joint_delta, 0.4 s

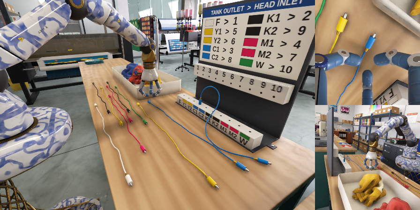R joints -14 50 -3 74 3 55 11, 620 119 873, 1 0 -100, 100 -1 1, 24, tips 0 -20 133, 18 10 133, -18 10 132. Torso joints 529. Base. Camera 297 -583 1190, 41 80 -44, 88 -47 -3

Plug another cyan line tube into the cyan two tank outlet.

R504520506496496484481501t500500500i500500500m500500500 B500500500
